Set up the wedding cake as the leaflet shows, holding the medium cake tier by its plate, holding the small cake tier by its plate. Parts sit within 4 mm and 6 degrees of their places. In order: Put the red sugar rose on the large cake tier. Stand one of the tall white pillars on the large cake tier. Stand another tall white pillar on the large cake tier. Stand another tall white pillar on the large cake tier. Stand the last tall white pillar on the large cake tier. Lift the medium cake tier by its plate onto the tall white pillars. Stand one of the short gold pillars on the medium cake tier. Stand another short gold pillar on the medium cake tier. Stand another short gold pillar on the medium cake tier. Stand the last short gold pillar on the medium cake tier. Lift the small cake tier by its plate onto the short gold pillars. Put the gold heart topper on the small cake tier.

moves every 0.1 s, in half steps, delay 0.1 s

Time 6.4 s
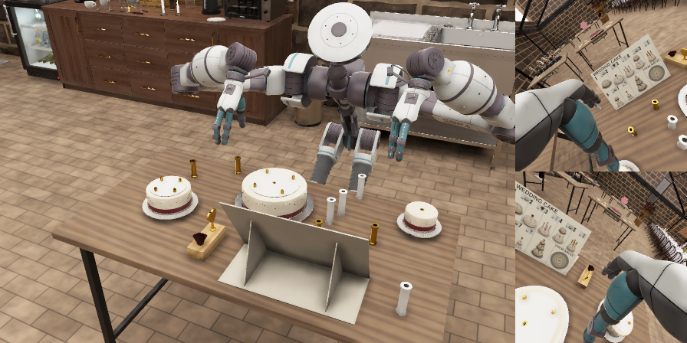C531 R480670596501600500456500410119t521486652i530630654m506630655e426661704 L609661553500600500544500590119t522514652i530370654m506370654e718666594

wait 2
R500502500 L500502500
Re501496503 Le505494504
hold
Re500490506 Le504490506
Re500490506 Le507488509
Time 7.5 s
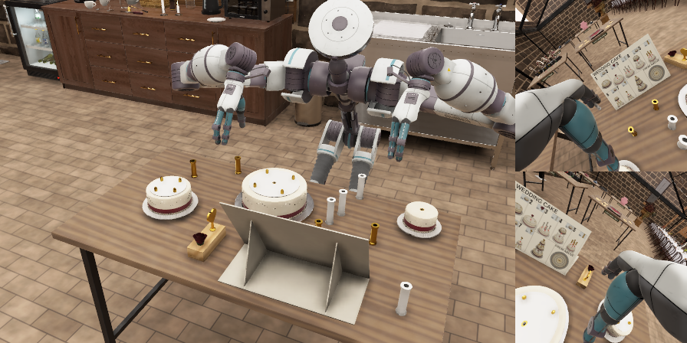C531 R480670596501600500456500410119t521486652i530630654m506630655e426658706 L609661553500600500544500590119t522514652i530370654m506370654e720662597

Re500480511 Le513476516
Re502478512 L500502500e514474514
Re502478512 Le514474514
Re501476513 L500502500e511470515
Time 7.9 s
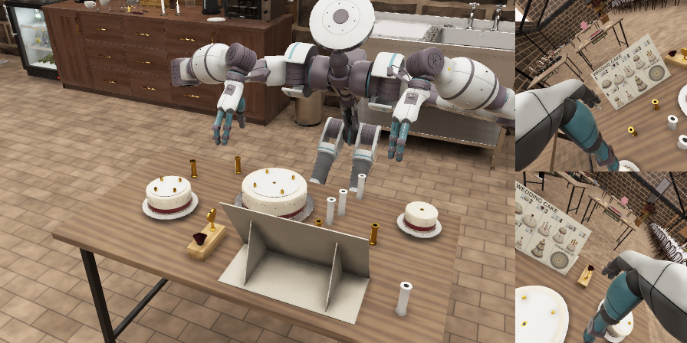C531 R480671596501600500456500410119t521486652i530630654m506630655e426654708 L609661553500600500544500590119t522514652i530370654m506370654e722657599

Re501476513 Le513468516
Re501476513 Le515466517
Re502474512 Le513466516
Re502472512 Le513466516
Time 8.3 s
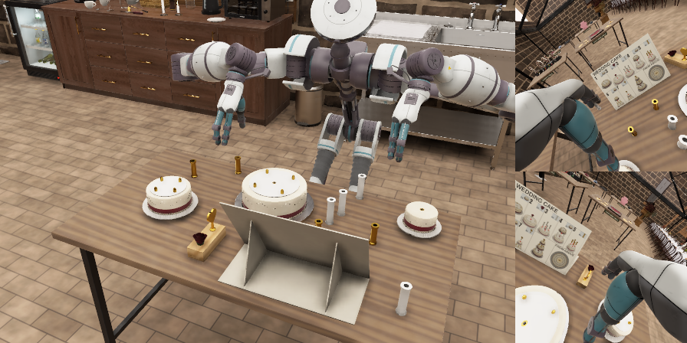C531 R480671596501600500456500410119t521486652i530630654m506630655e426649710 L609661553500600500544500590119t522514652i530370654m506370654e724651602

Re502470512 Le511464515
Re502470512 L500502500e511462515
R500502500e502470512 Le511464515
Re502470512 Le509464515
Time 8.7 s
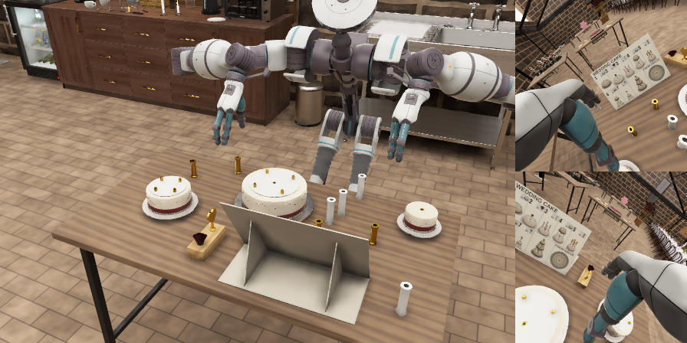C531 R480671596501600500456500410119t521486652i530630654m506630655e427643713 L609661553500600500544500590119t522514652i530370654m506370654e727643605

Re502470510 Le507464514
Re502472510 L502502501e507466514
Re502472510 Le505466513
Re504472510 Le506464511
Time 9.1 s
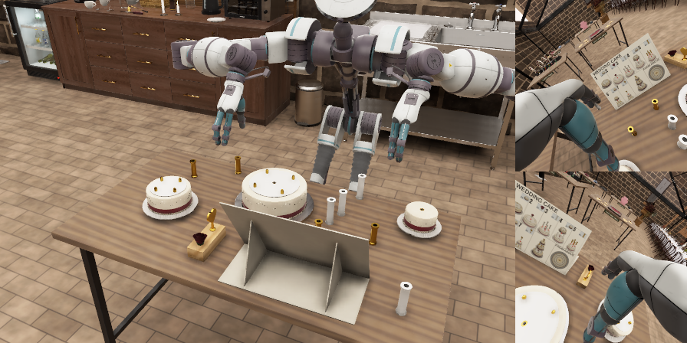C531 R480671596501600500456500410119t521486652i530630654m506630655e427636715 L609662553500600500544500590119t522514652i530370654m506370654e728636608

Re504468510 Le506460511
Re505468509 Le504462510
Re505470509 Le504466510
Re507468509 Le502466510
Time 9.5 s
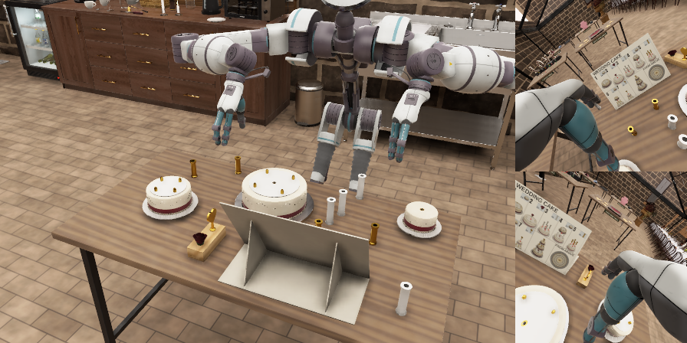C531 R480671596501600500456501410119t521486652i530630654m506630655e428630717 L609662553500600500544500590119t522514652i530370654m506370654e730628610

Re509464510 Le502460510
Re509462510 Le502458510
R502502501e510464508 Le502460510
R502500501e511464509 Le501462509
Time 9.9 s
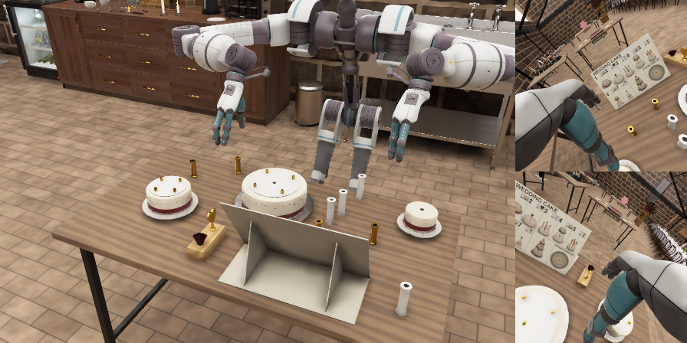C531 R480671596501600500456500410119t521486652i530630654m506630655e430623719 L609662553500600500544500590119t522514652i530370654m506370654e730620612

Re513460510 Le500460511
R500498500e513462510 Le500462511
Re511470509 L502500501e501470509
Re510478506 Le500478506
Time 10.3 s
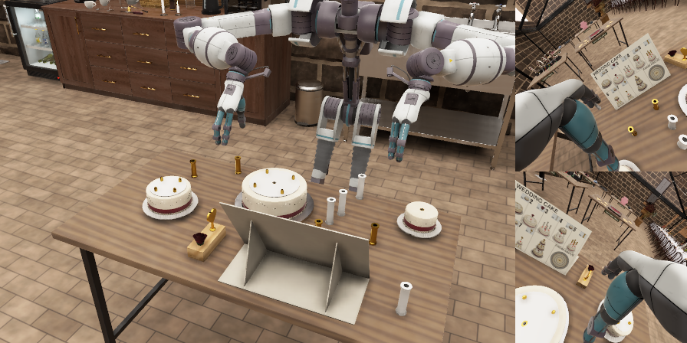C531 R480670596501600500456500410119t521486652i530630654m506630655e432615720 L609661553500600500544500590119t522514652i530370654m506370654e730612614

R500498500e508480506 L499496502e500480506
R498494499e507480505 Le500482506
R500496500e507484505 Le500486504
Re505488504 L500498500
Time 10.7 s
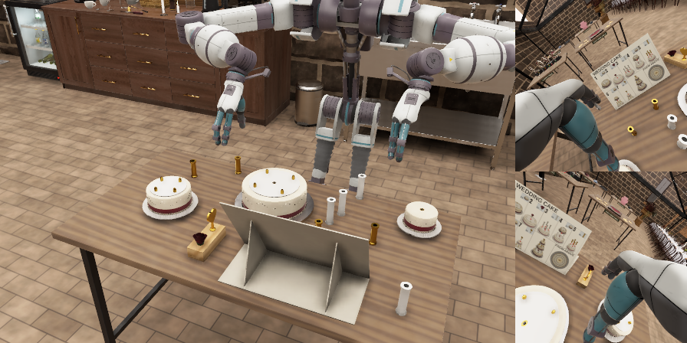C531 R480671596501600500456501410119t521486652i530630654m506630655e434611721 L609661553500600500544500590119t522514652i530370654m506370654e730608615

R501494498 L500494500
R500496500
L500498500
hold
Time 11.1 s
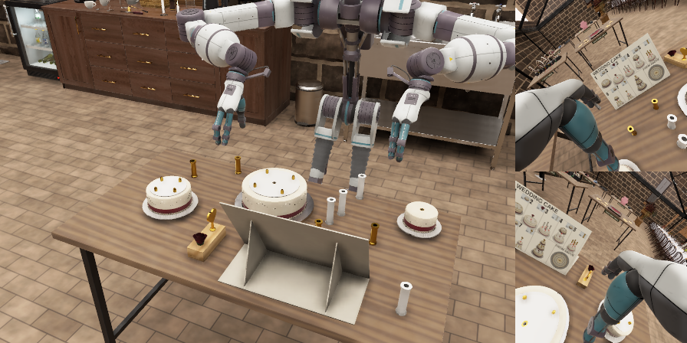C531 R480671596501600500456500410119t521486652i530630654m506630655e435609721 L609661553500600500544500590119t522514652i530370654m506370654e730607616

hold
hold
R500498500
B507500500
B522500500
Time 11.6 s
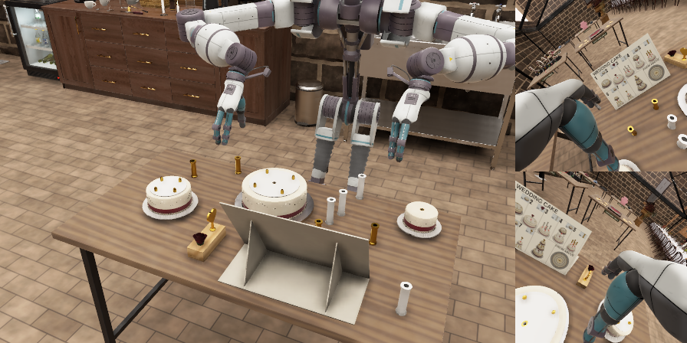C531 R480670596501600500456500410119t521486652i530630654m506630655e435609722 L609661553500600500544500590119t522514652i530370654m506370654e730607616

B538500500
B548500500
B548500500
B539500500
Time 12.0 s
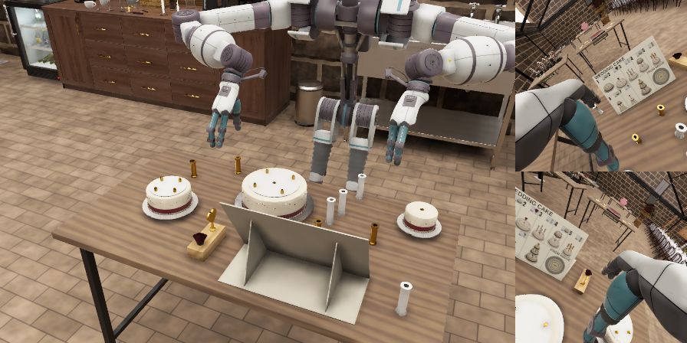C531 R475670585500600500456500410119t521486652i530630654m506630655e429609710 L604661542499600499544501590119t522514652i530370654m506370654e725607604

B522500500
hold
hold
hold
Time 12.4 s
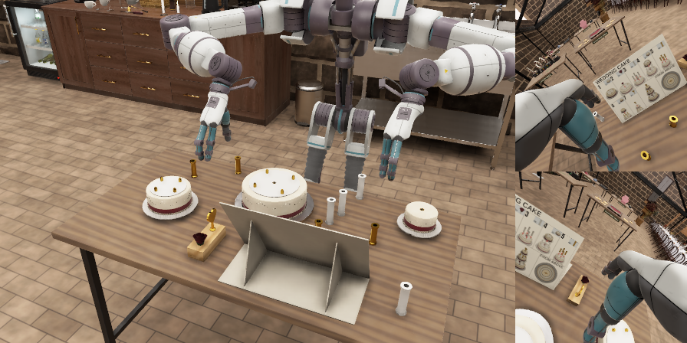C531 R469671573501600501456501410119t521486652i530630654m506630655e424609700 L597662530500600501544499590119t522514652i530370654m506370654e719607594

hold
hold
hold
hold
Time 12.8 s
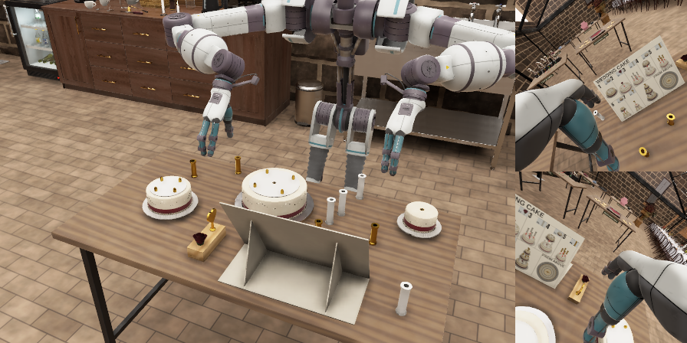C531 R470670576500600500456500410119t521486652i530630654m506630655e424609701 L599661533499600500544500590119t522514652i530370654m506370654e720607595

hold
hold
hold
hold
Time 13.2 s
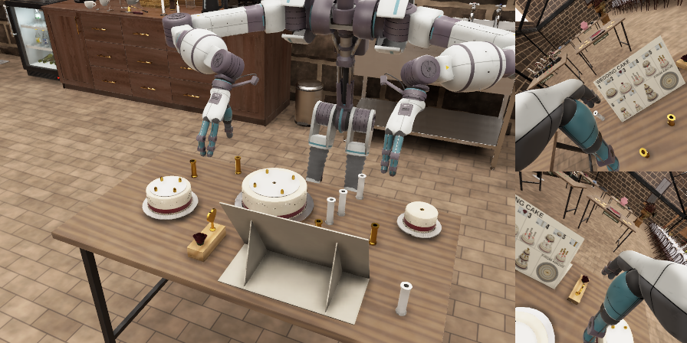C531 R470670575501600500456500410119t521486652i530630654m506630655e424609701 L599661532499600500544500590119t522514652i530370654m506370654e720607595

R500502496501500498500
R504500500500502496500
R512502503499502491500
R516504502499504487500
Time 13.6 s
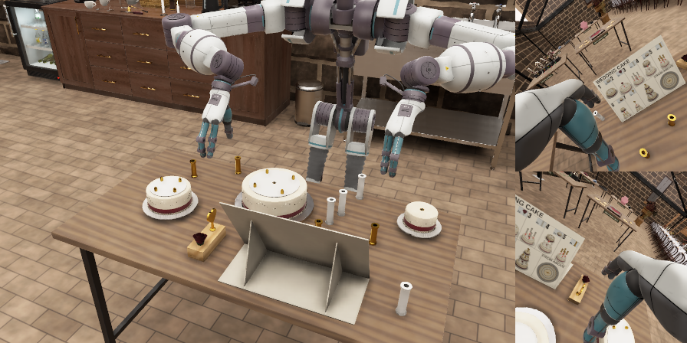C531 R470671574502600500455501411119t521486652i530630654m506630655e424609700 L598661532500600500544500590119t522514652i530370654m506370654e720607595

R522508500501506481500
R526508500501508477500
R530510500501510472500e500504504
R535508499501512466500e500504504
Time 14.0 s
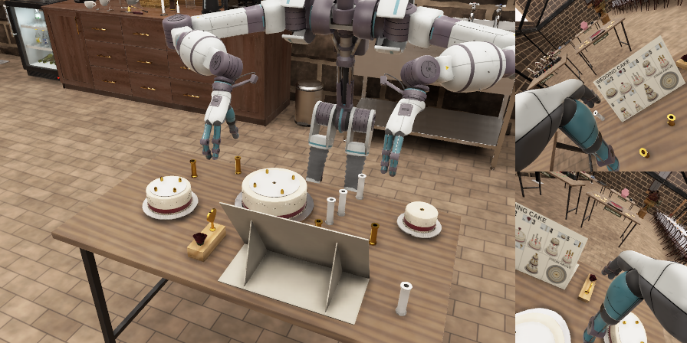C531 R475672575515599500452507412119t521486652i530630654m506630655e424611701 L598661532500600500544500590119t522514652i530370654m506370654e720607595

R541504500501514461500e500508504
R546504500502516458500e500514506
R545498497504518454500e500514506
R546492493504520450500e499514508
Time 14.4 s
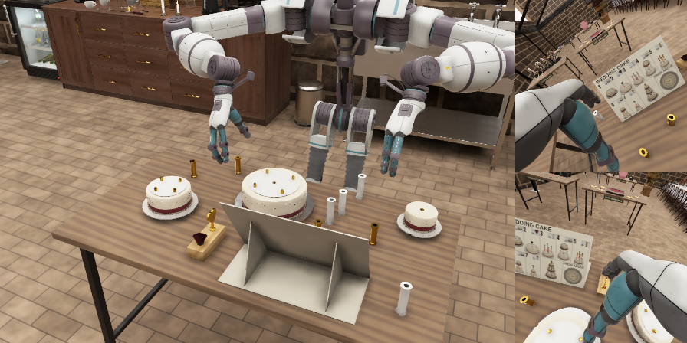C531 R484673575540592499447521418119t521486652i530630654m506630655e424613702 L599661532500600500544500590119t522514652i530370654m506370654e720607595

R548488494505524446500e501516509
R547480491507526442500e501518509
R543470485506530438500e500516511
R537470483510532435500e500520511
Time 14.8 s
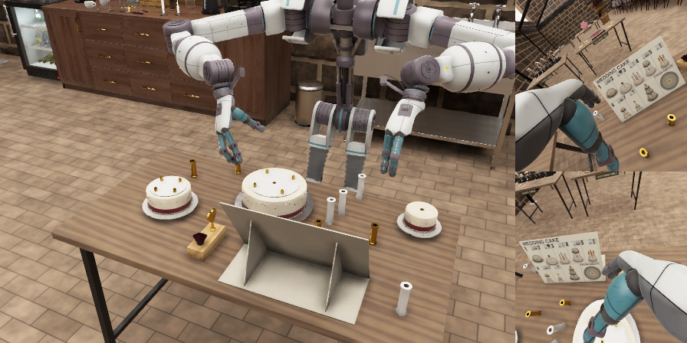C531 R495669573570571492447545428119t521486652i530630654m506630655e425616703 L598661532499600500544500590119t522514652i530370654m506370654e720607595

R530460480511536431500e502520512
R520452474513538427500e501518513
R508452471515538426500e501520513
R496448468518540425500e501524513
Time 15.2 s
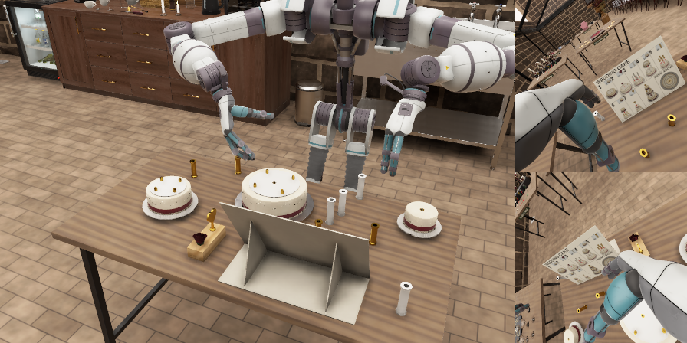C531 R503659568592531475460573445119t521486652i530630654m506630655e425619705 L598661532499600500544500590119t522514652i530370654m506370654e720607595

R483442463519542423500e502522516
R467448460522544420500e503522514
R453450457524546417500e503520514
R441454454525548415500e502520510
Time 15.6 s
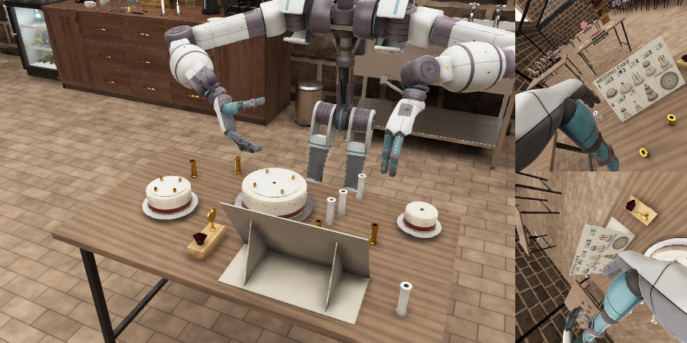C531 R499646559585487449493593464119t521486652i530630654m506630655e425624708 L598661532499600500544500590119t522514652i530370654m506370654e720607595

R430458449528548412500e504520506
R421466445529548408500e505520498
R414474441530548406500e506516492
R410486441532548403500e506514485
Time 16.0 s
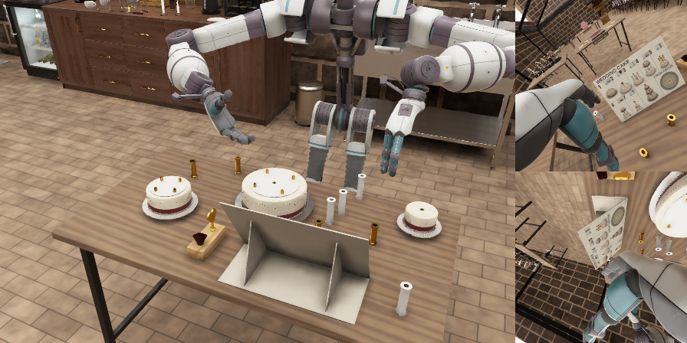C531 R483636547543458420542587476119t521486652i530630654m506630655e426627709 L598661532499600500544500590119t522514652i530370654m506370654e720607595

R408494440533548399500
R412506442532548396500
R417520444533548395500
R424532449531548394500
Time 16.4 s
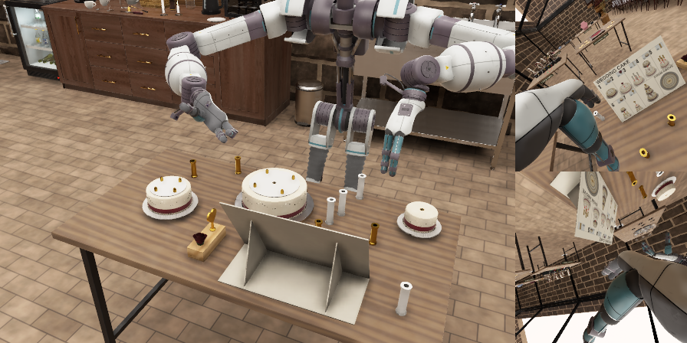C531 R462635534484469406584546470119t521486652i530630654m506630654e427630704 L598661532500600500544500590119t522514652i530370654m506370654e720607595

R430538454530550398500
R441548460528550401500
R453550467527550405500e514502452
R464556476526550411500e514498452
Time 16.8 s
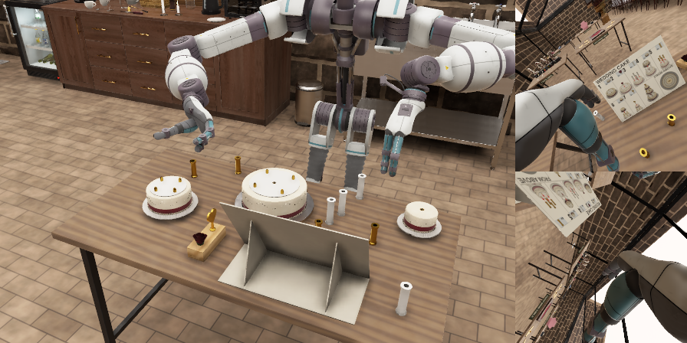C531 R445645525445517418582490443119t521486652i530630654m506630654e430631696 L598661532500600500544500590119t522514652i530370654m506370654e720607595

R476552486524548421500e515496454
R488552493523546429500e516498457
R497548497523544434500e516498457
R506548502523542440500e515500459
